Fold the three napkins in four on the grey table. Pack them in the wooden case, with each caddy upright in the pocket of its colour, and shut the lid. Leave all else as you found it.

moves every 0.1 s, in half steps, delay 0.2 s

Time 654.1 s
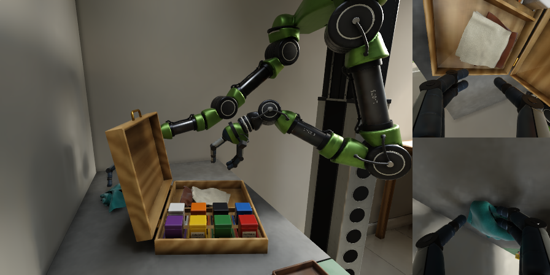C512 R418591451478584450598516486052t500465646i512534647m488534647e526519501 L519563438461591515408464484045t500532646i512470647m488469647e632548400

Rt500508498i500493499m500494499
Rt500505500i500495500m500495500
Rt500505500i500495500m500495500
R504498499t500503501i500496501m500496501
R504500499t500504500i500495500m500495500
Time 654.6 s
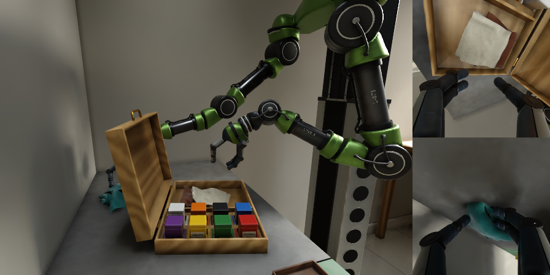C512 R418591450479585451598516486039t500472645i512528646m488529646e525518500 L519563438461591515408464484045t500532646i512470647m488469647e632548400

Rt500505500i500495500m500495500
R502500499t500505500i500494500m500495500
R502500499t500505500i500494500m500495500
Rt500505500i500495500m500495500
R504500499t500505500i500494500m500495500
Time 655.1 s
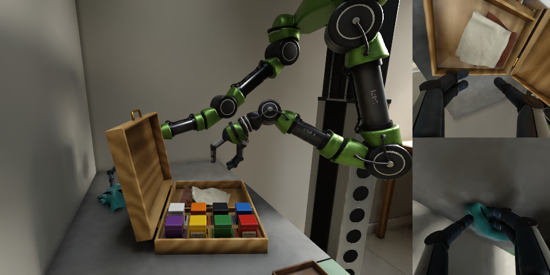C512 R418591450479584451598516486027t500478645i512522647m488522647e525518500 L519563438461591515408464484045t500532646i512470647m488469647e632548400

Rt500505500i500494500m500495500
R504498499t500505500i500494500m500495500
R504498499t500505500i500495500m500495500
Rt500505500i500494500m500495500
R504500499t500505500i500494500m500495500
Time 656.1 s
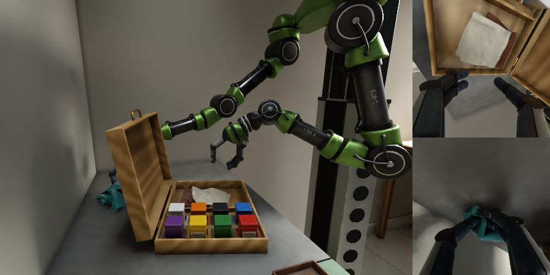C512 R418592449479584451598516486002t500490646i512507647m488512648e525517500 L519563438461591515408464484045t500532646i512470647m488469647e632548400

Rt500511495i500491496m500492496
Rt500517491i500487493m500489494
Rt500517491m500488494
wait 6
R503490509502500499500
R503482520504502501500
R505472537507502502500
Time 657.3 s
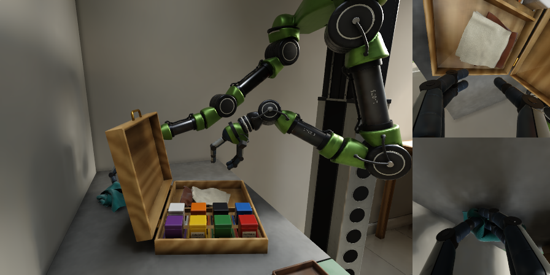C512 R418592449479584451598516486000t500493645i512504647m488506646e524517499 L519563438461591515408464484045t500532646i512470647m488469647e632548400

R507464549509502501500
R508458557511502502500
R510456558514502504500
R513458559516502503500
R515460560518504504500
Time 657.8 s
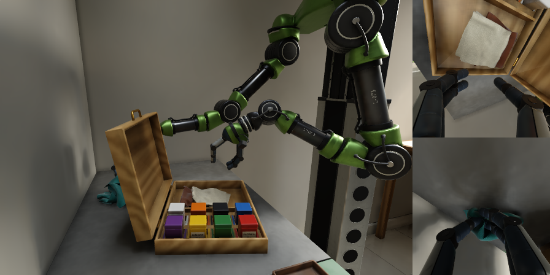C512 R419587457478587456597518485000t500493645i512504647m488506646e529523503 L519563438461591515408464484045t500532646i512470647m488469647e632548400

R516460562520504503500
R518462562520502503500
R522462560520502503500
R523462558518502504500
R526460556519502506500
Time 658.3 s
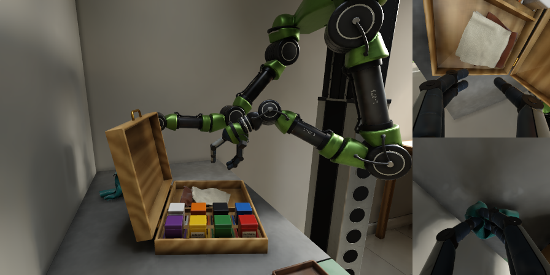C512 R422579469475591467597522486000t500493645i512504647m488506646e536530507 L519563438461591515408464484045t500532646i512470647m488469647e632548401

R526458556521502505500
R530456553521502505500
R533456550521504505500
R535452545521504505500
R538452542520504503500
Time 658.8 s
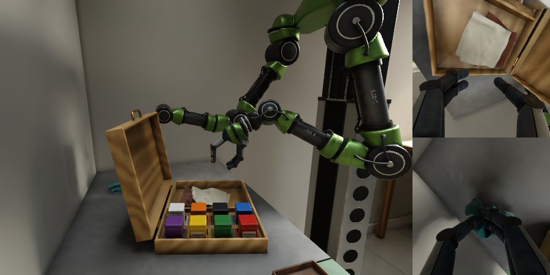C512 R426572479472594479596526488000t500493645i512504647m488506646e542535509 L519563438461591515408464484045t500532646i512470647m488469647e632548401

R539450539520504503500
R541452538520504503500
R542450536518502504500
R543450531518502504500
R541456526517502505500
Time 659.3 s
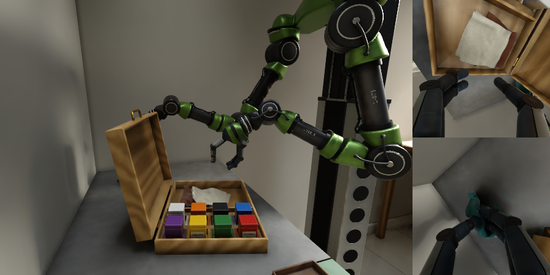C512 R433563487468595492595531489000t500493645i512504647m488506646e548539510 L519563438461591515408464484045t500532646i512470647m488469647e632548401

R534464518514502504500
R523478511
hold
hold
hold
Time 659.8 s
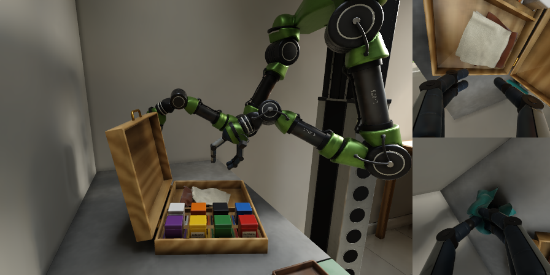C512 R440555492466594503594534492000t500493645i512504647m488506646e552542511 L519563438461591515408464484045t500532646i512470647m488469647e632548401

hold
hold
hold
hold
hold
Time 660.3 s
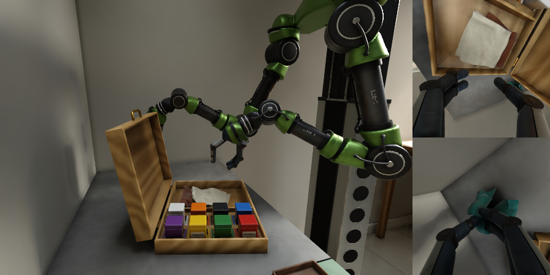C512 R440555492466594503594534492000t500493645i512504647m488506646e552542511 L519563438461591515408464484045t500532646i512470647m488469647e632548401

hold
hold
hold
hold
hold
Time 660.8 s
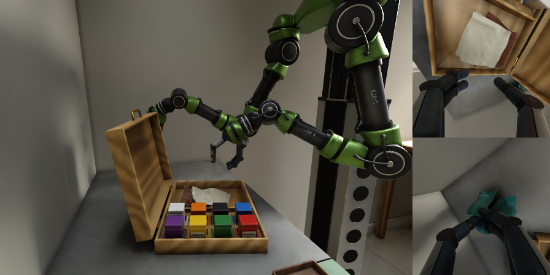C512 R440555492466594503594534492000t500493645i512504647m488506646e552542511 L519563438461591515408464484045t500532646i512470647m488469647e632548401

hold
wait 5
R503492501 L503494501
R503482501e498482501 L503482501e498484501
R503464501e498466501 L503466501e498468501
R501448502e497450499 L502448499e498452501
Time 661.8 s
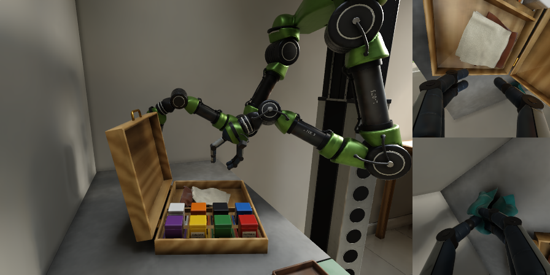C512 R440555492466594503594534492000t500493645i512504647m488506646e552542511 L519563438461591515408464484045t500532646i512470647m488469647e632548401

R503434501e496442499 L502436499e494446502
R503430501e495440498 L502432499e494444502
R502434499e496440499 L503434501e494444502
R502438499e497440499 L503440501e496444501
R502442499e497442499 L503442501e498444501
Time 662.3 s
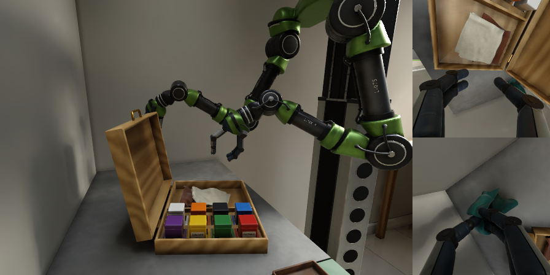C512 R440546492466594503594534492000t500493645i512504647m488506646e552534511 L519553438461591515408464484045t500532646i512470647m488469647e631540401

R503442501e497442499 L503442501e498444501
R503442501e498442501 L503442501e498444501
R503442501e500442500 L503444501e498444501
R503444501e500442500 L502444499e498444501
R502442499e498442501 L502444499e498444501
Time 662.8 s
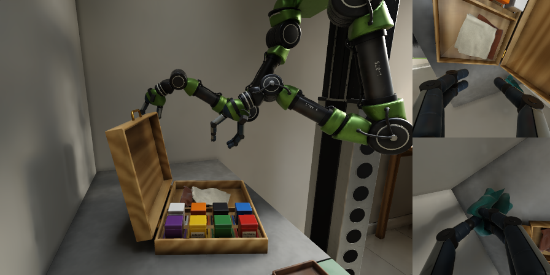C512 R440534492466594503594534492000t500493645i512504647m488506646e552522511 L519542438461591515408464484045t500532646i512470647m488469647e631529401

R502444499e498442501 L502444499e498444501
R502446499e500442500 L503448501e500444500
R503456501e503446501 L503456501e504444499
R503472501e503462501 L503472501e504460499
hold
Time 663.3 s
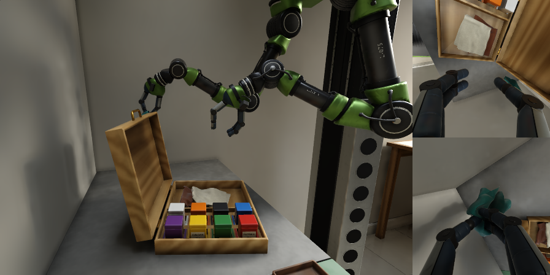C512 R440523492466594503594534492000t500493645i512504647m488506646e552511511 L519531438461591515408464484045t500532646i512470647m488469647e631518401

hold
hold
hold
hold
hold
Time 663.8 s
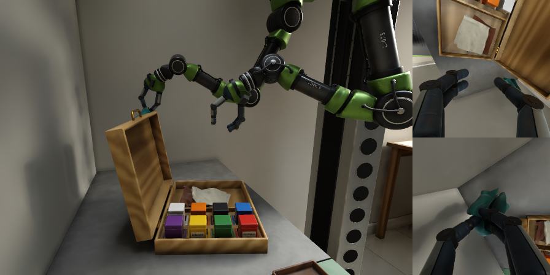C512 R440520492466594503594534492000t500493645i512504647m488506646e552507511 L519528438461591515408464484045t500532646i512470647m488469647e632513400

hold
hold
hold
hold
hold
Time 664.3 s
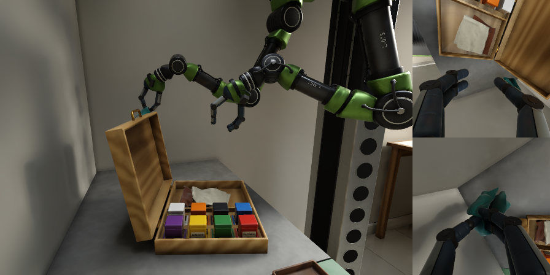C512 R440520492466594503594534492000t500493645i512504647m488506646e552507511 L519528438461591515408464484045t500532646i512470647m488469647e632513400

hold
hold
hold
hold
hold
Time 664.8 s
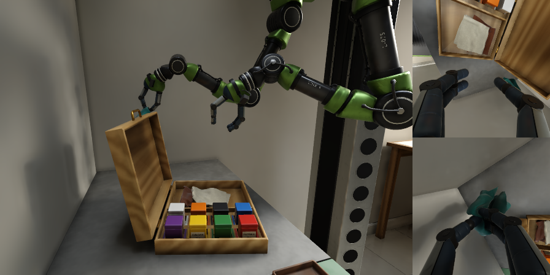C512 R440520492466594503594534492000t500493645i512504647m488506646e552507511 L519528438461591515408464484045t500532646i512470647m488469647e632513400

hold
hold
hold
hold
hold
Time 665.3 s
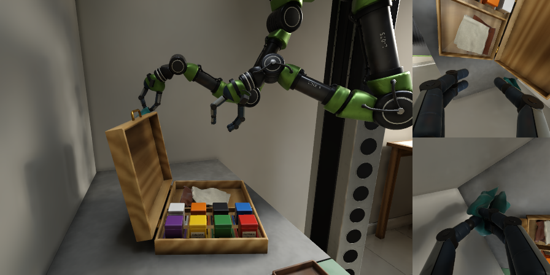C512 R440520492466594503594534492000t500493645i512504647m488506646e552507511 L519528438461591515408464484045t500532646i512470647m488469647e632513400

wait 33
R512500504
R525500506502502499500
R544504510
R559506511504502499500
R566506513506502498500
R572508512505502496500
R572510512505502496500
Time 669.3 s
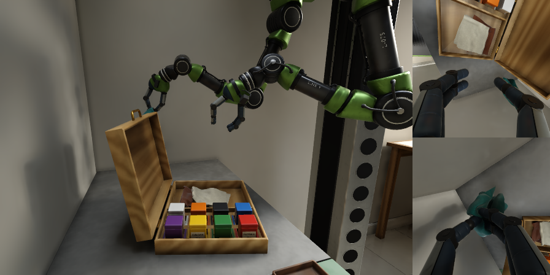C512 R446521494466594505594534491000t500493645i512504647m488506646e556509511 L519528438461591515408464484045t500532646i512470647m488469647e632513400

R572510511505502496500
R572512511505502496500
R574510510505502496500
R574512510505502496500
R574510510506502498500
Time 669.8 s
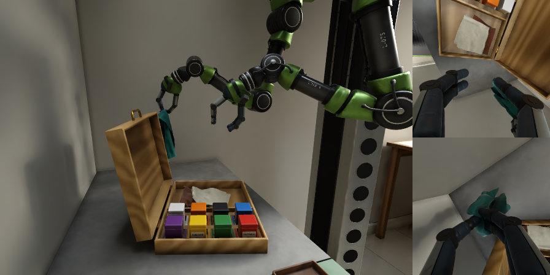C512 R460523496469595508594532491000t500493645i512504647m488506646e567513514 L519528438461591515408464484045t500532646i512470647m488469647e632513401

R573512508506502498500
R573512508506502498500
R572514506505502496500
R574514505505502496500
R574514505505502496500
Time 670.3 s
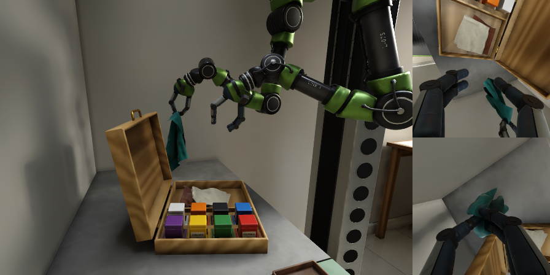C512 R473525497470595512595531491000t500493645i512504647m488506646e578516516 L519528438461591515408464484045t500532646i512470647m488469647e632513401

R572512504
R562510501504502499500
R549508501504502499500
R532506501
hold
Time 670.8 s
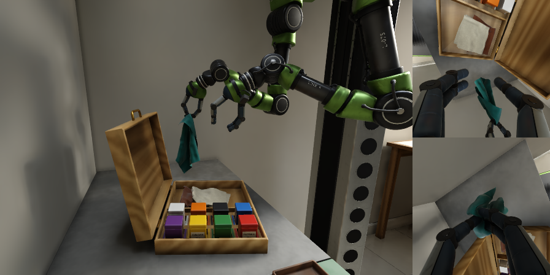C512 R487528498472595515595530491000t500493645i512504647m488506646e590517520 L519528438461591515408464484045t500532646i512470647m488469647e632513401

hold
hold
hold
hold
hold
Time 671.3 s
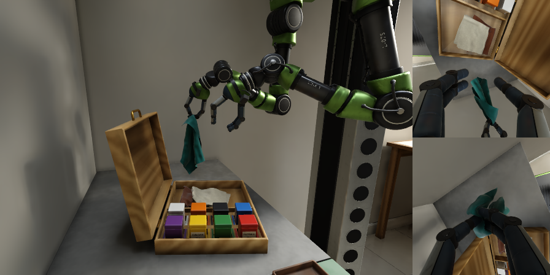C512 R490529498472595516595529491000t500493645i512504647m488506646e592518522 L519528438461591515408464484045t500532646i512470647m488469647e631513401

hold
hold
hold
hold
hold
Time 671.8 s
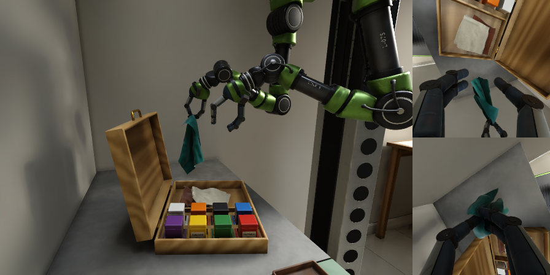C512 R490529498472595516595529491000t500493645i512504647m488506646e592518522 L519528438461591515408464484045t500532646i512470647m488469647e631513401

hold
hold
hold
hold
hold
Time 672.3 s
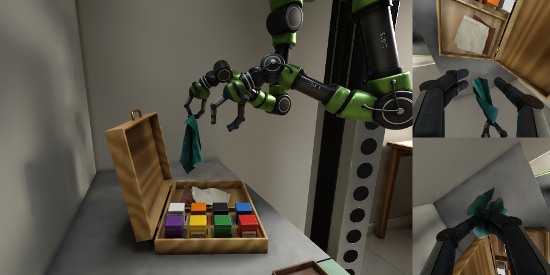C512 R490529498472595516595529491000t500493645i512504647m488506646e592518521 L519528438461591515408464484045t500532646i512470647m488469647e631513401

hold
hold
hold
hold
hold
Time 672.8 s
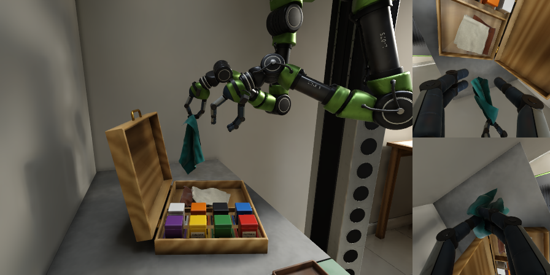C512 R490529498472595516595529491000t500493645i512504647m488506646e592518521 L519528438461591515408464484045t500532646i512470647m488469647e631513401

hold
hold
hold
hold
hold
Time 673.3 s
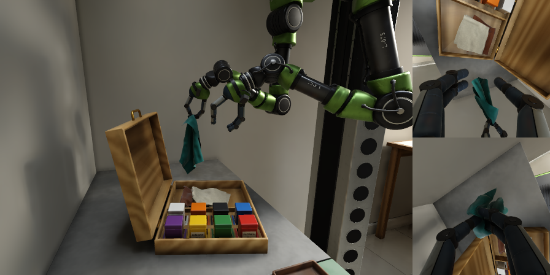C512 R490529498472595516595529491000t500493645i512504647m488506646e592518521 L519528438461591515408464484045t500532646i512470647m488469647e631513401

hold
hold
hold
hold
hold
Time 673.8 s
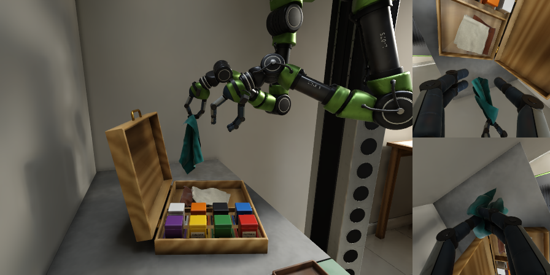C512 R490529498472595516595529491000t500493645i512504647m488506646e592518521 L519528438461591515408464484045t500532646i512470647m488469647e631513401

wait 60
R511498496500498500500
R519498489
R531496480500496500500
R541496473500496500500
R548496468501494497500
R551496465
R549496465501494497500
